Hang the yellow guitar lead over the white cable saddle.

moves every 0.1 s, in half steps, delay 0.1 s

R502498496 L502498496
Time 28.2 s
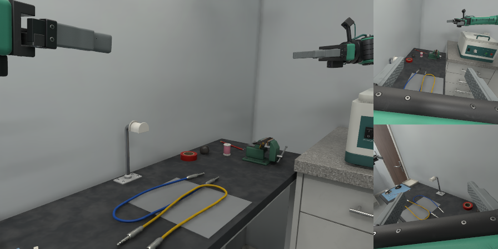C512 R590491479401506486486501599110e704470418 L465493346554507584584505445110e484552254

L503498499
L503502508496500498500
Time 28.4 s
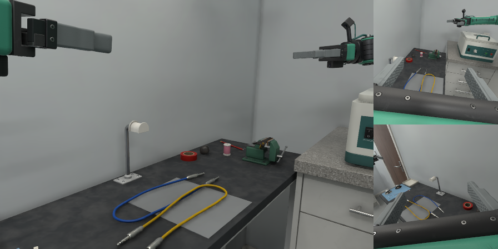C512 R590491479401506486486501599110e704470418 L465493346554507584584504445110e484552254

L507506523494502495500
L513510539489502491500
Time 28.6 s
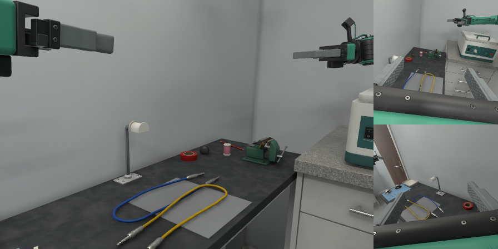C512 R590491479401506486486501599110e704470418 L466493348555508583583503445110e483552254

L520516557482502487500
L527522571478502486500e489492543
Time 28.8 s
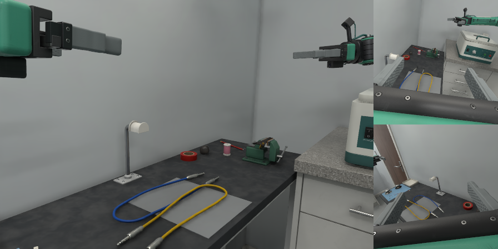C512 R590491479401507486486501599110e704470418 L467495354556510582583496444110e482552257

L537528584472502485500e488490552
L547532596467500485500
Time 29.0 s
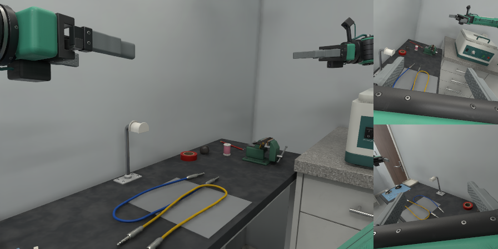C512 R590491479401507486486501599110e704470418 L471498362558515580582486444110e481551261

L557538602463500485500
L568544607460498486500
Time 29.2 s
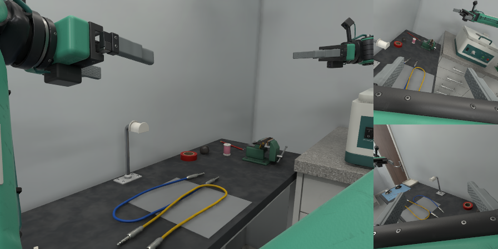C512 R590491479401507486486501599110e704470418 L477502374559523578580474446110e480549267

L577550611457494489500
L584556610455492493500e483462571
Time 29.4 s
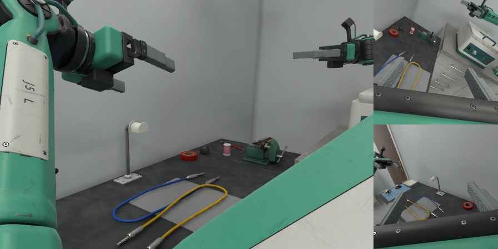C512 R590491479401507486486501599110e704470418 L485507386560532573579462452110e478546275

L591562605454490499500e481456571
L593568596456486504500e486454575
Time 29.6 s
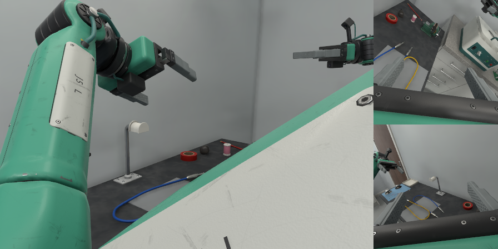C512 R590491479401507486486501599110e704470418 L495514398558544568580453462110e477543283

L590574587457482509500e490450577
L585578575460480515500e493446574
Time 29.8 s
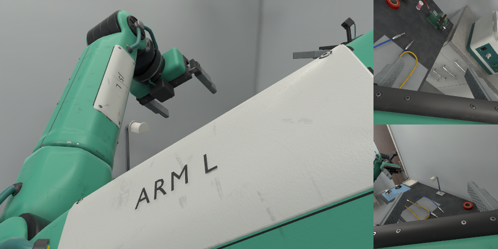C512 R590491479401506486486501599110e705470418 L505522409554556563583450474110e475538291

L576582565465478519500e498444574
L565582551470476522500e500444568
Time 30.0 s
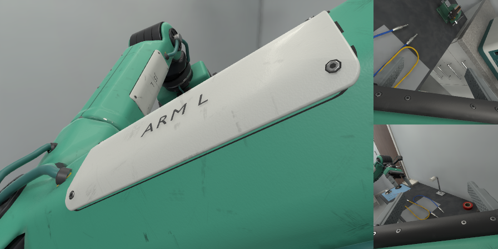C512 R590491479401507486486501599110e705470418 L515531417545569557587453488110e475532299

L551580543475476526500e504444565
L537576534482476529500e505444562
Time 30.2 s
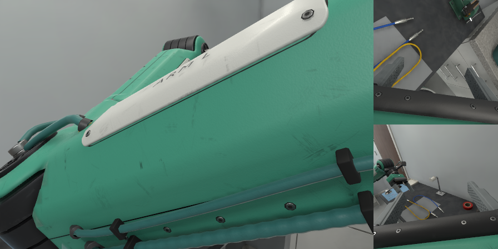C512 R590491479401506486486501599110e705470418 L521540422533578553592460501110e475526306

L525570527488476527500e508446556
L512564521492478527500e510448551
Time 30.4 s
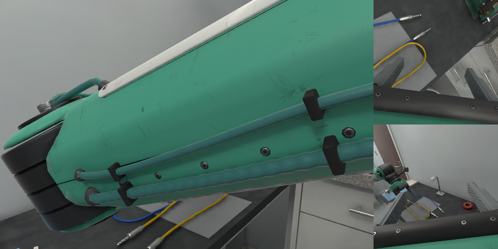C512 R590491479401506486486501599110e705470418 L525549426519584550595471511110e476520313

L503554517497482527500e511450544
L497546512500484524500e511458538
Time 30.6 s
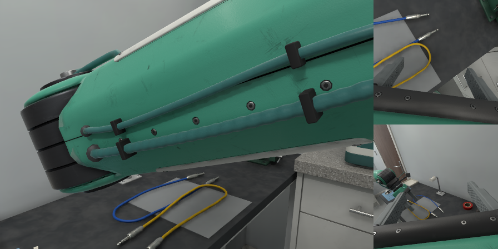C512 R590491479401507486486501599110e705470418 L526556428507587549596482520110e477514318

L492536507501488522500e512466532
L490528507503490519500e512470527
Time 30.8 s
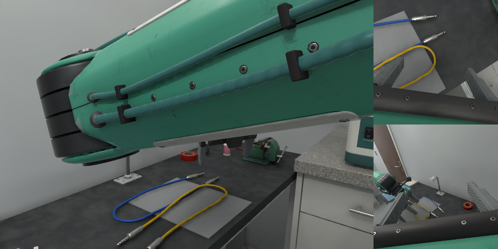C512 R590491479401507486486501599110e705470418 L525561430496587550596490525110e478509322

L489520506504492515500e508472521
L493512501502494510500e508482517
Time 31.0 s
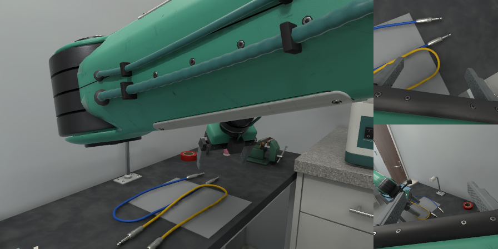C512 R590491479401507486486501599110e705470418 L524564431488586550596496528110e479506325

L496506500501498507500e508494512
hold
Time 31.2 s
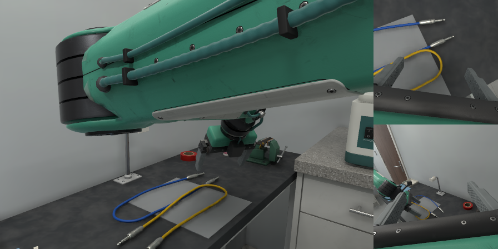C512 R590491479401506486486501599110e705470418 L523565431485585551595499530110e480504327

L500498496500500500500
hold
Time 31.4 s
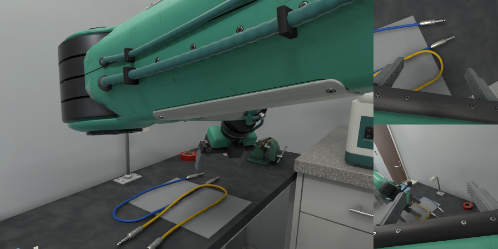C512 R590491479401506486486501599110e705470418 L523566432484584551595500530110e480504327

L501498498
L501500498500500500460
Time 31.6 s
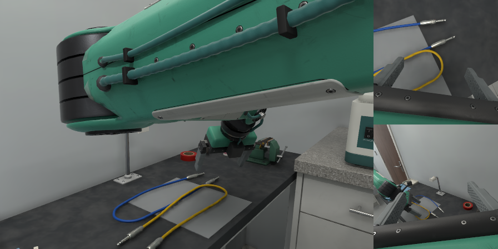C512 R590491479401507486486501599110e705470418 L523566431484585551595500530110e480504327

L505514504500500500460
L509536515500500500460
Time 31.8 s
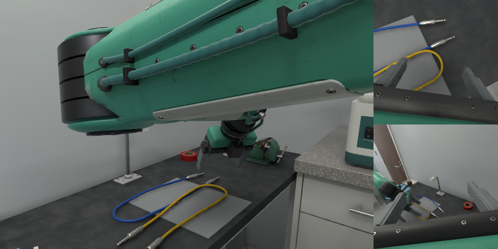C512 R590491479401507486486501599110e705470418 L523566432484585551595500530089e480504327

L514550522500500500460
L514552522502500501469
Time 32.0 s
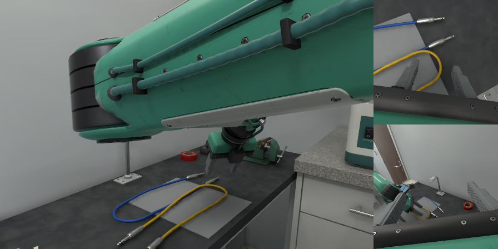C512 R590491479401507486486501599110e705470418 L524571434484585551595500530049e482506329

L510548516
L507540510
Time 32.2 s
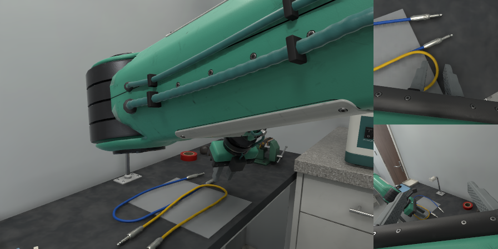C512 R590491479401507486486501599110e705470418 L526577437484584551595500530029e486510331

L505530504e517512510
L504522502500500500500
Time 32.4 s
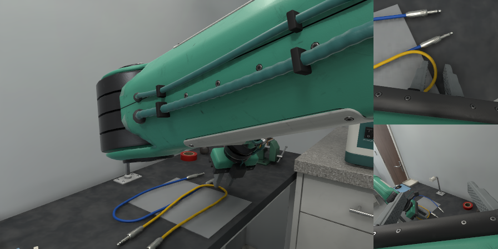C512 R590491479401507486486501599110e705470418 L526582438484584551595500530029e488513332

L503512499
hold
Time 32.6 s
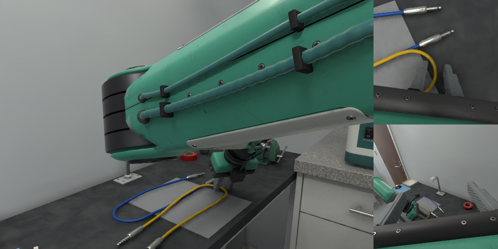C512 R590491479401507486486501599110e705470418 L527584438484584551595500530029e489513332

hold
L501502498500500500471
hold
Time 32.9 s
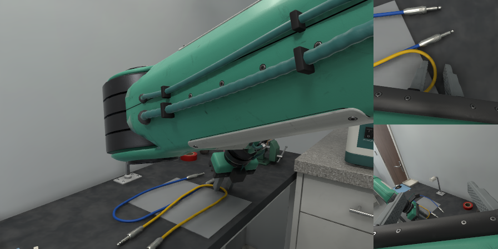C512 R590491479401506486486501599110e704470418 L527584438484584551595500530029e489513332

hold
hold
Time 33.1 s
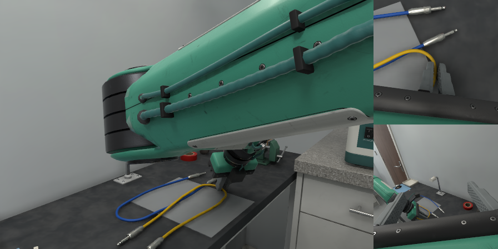C512 R590491479401507486486501599110e704470418 L526584438483584551595501530005e489513332

hold
hold
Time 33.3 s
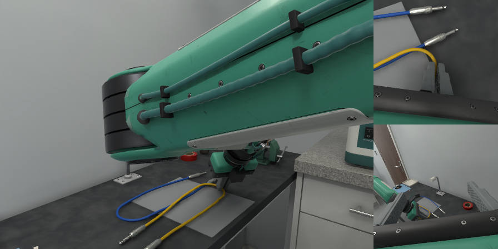C512 R590491479401507486486501599110e704470418 L526584438483584551595501530005e489513332

L505482498
L505458498502498496500
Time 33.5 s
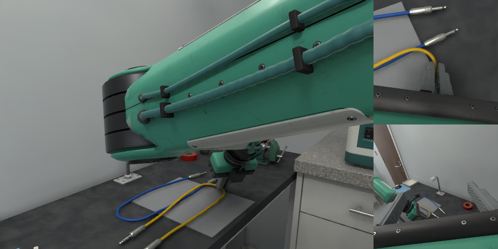C512 R590491479401507486486501599110e704470418 L526583438483584551595501530005e489513332

L501436494502492495500
L502422490504486491500
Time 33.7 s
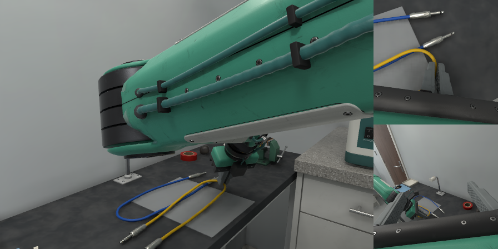C512 R590491479401506486486501599110e705470418 L527578438484584551595499532005e488511332

L502414486508478488500
L504412482508472486500
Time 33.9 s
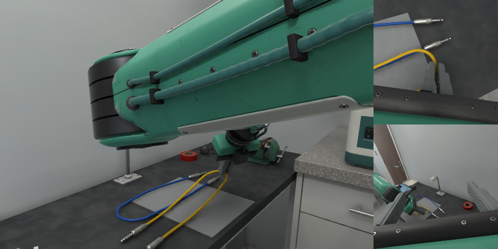C512 R590491479401506486486501599110e705470418 L527569437484584552592495538005e486509331

L507416479507470484500e486476496
L511420476508470482500
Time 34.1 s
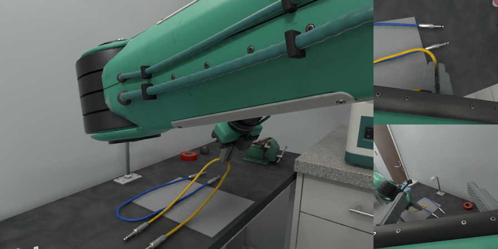C512 R590491479401506486486501599110e705470418 L527560435483583552587488548005e484506330

L512424473510470483500
L512428468510468483500
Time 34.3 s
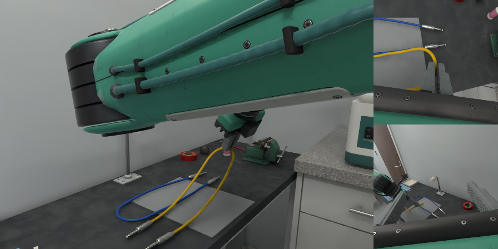C512 R590491479401506486486501599110e705470418 L528551433483583553580481557005e482504329

L513430466509468484500
L513430466509470484500
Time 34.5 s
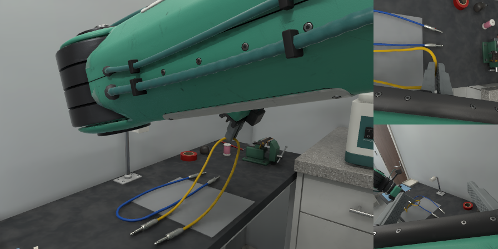C512 R590491479401506486486501599110e705470418 L529544429482582554571473565005e480503328

L515430467508470482500
L516432465508470482500
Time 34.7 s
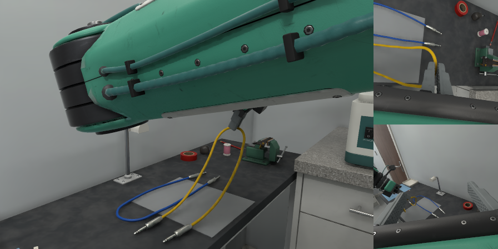C512 R590491479401506486486501599110e705470418 L531536426480582554561467572005e480502327

L515432467509470484500
L512434468509470484500e503486508
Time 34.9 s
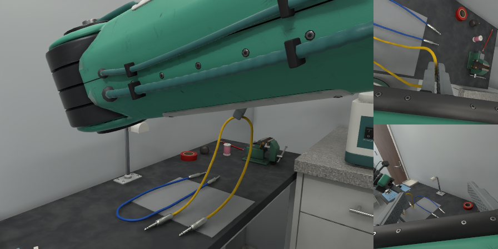C512 R590491479401506486486501599110e705470418 L532529422480581554550461577005e479502327

L512442473507472485500e503488508
L510448478506476487500e505492509
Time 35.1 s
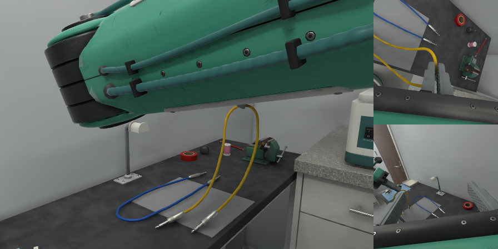C512 R590491479401506486486501599110e705470418 L533521419478581555538456581005e479501327

L508452482506478487500e508488512
L507452484508478488500e500470509
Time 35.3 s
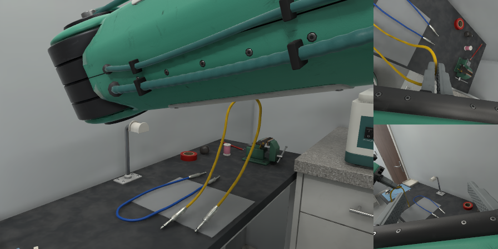C512 R590491479401506486486501599110e705470418 L534516417478581554529452583005e480500328

L505452485508478488500e497452507
L505452485506478487500e494448504
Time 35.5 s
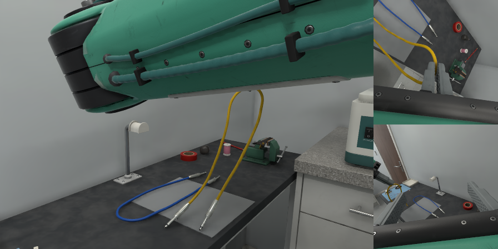C512 R590491479401506486486501599110e705470418 L535511416477580555519449584005e480497329

L500458485506476487500e495452502
L491466491506476487500e497472501
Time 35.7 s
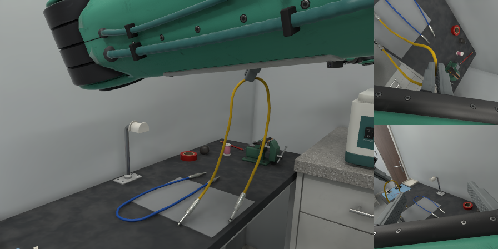C512 R590491479401506486486501599110e705470418 L535506414476581554509447584005e479491329

L465488504505478489500e493496492
L437512518503480493500
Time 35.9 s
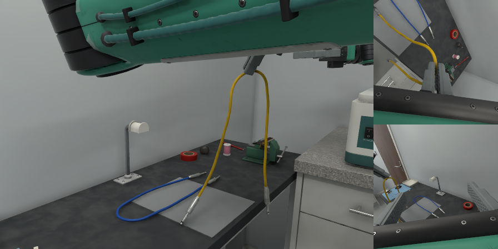C512 R590491479401506486486501599110e705470418 L533503414475581553499445583005e478487329

L420528526500482496500
L418536527500482496500
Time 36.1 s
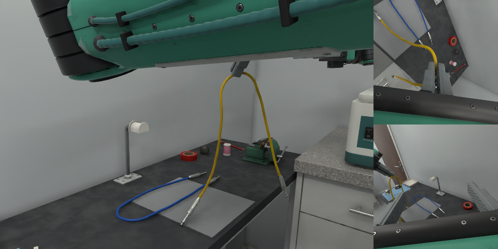C512 R590491479401506486486501599110e704470418 L525506417473581552491444583005e477489327

L418538527501484498500
L421538528501484498500
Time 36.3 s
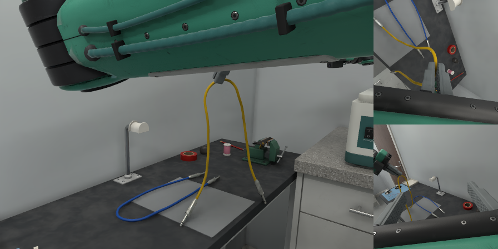C512 R589491479401507486486501599110e704470418 L516510421471582549485445582005e475491325

L419538529499484497500
L419538529499484497500
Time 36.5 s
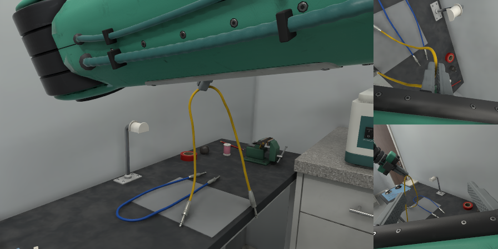C512 R590491479401507486486501599110e705470418 L507515425469582547479446581005e475493324

L422540531500484496500
L427538531502484496500
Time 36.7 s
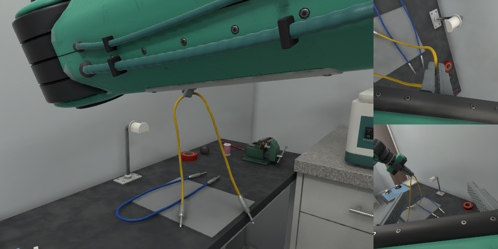C512 R590491479401507486486501599110e705470418 L498519428467583544474447580005e474495323

L430536530501484498500
L429538532499482497500
